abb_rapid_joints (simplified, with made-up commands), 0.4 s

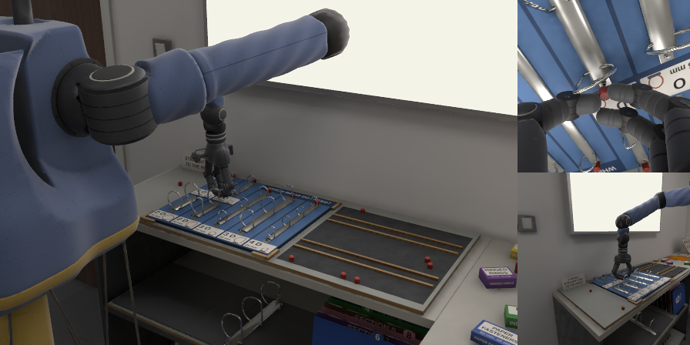R joints 100 20 -116 112 -68 -3 118, 668 -17 834, 6 -3 -100, 48 88 0, 0, tips 0 -14 159, 15 13 161, -15 2 156. Torso joints 684. Base. Camera -736 -1113 1599, 77 52 -36, 56 -83 -1
MoveAbsJ [99.9,19.7,-115.5,111.6,-67.9,-2.9,118.5], v10, fine, tool0;
g_MoveTo 0.0;
Set_thumb [0.0,-14.4,159.3];
Set_index [15.2,13.2,161.2];
Set_middle [-15.2,2.3,156.3];
Set_torso [683.6];
Set_base [0.0,0.0,0.0];

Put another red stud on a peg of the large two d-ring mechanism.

MoveAbsJ [99.6,19.6,-115.6,111.6,-67.8,-3.3,118.6], v10, fine, tool0;
Set_thumb [0.0,-6.2,154.6];
Set_index [15.2,0.4,153.6];
Set_middle [-15.2,3.0,156.4];
